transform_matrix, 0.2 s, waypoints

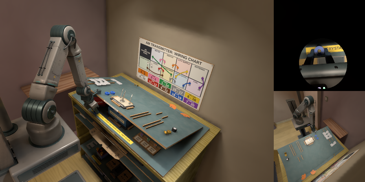R 424 148 845, 33 1 -94, 3 -100 0, 32. Base. Camera -74 -739 1700, 59 58 -56, 73 -68 7
matrix: 0.943 0.027 0.331 0.424 0.024 -1.000 0.013 0.148 0.331 -0.004 -0.944 0.845; gripper: 0.032
base: 0.000 0.000 0.000

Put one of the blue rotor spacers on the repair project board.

gripper: 0.047
